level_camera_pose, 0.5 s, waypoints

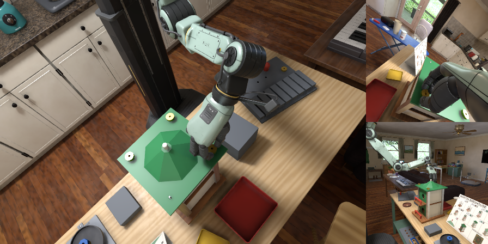R -19 575 254, 0 100 0, -79 0 -61, 17, tips 20 38 148, 32 75 150, 8 75 149, -13 51 68. Base. Camera 915, -15 85 51, 98 18 0
R495644314500600500421500439017t500500500i500500500m500500500r500500500 B500500500

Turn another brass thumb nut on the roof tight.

R495643314500600501401500484003t502516495i497491497m500493498r500501500
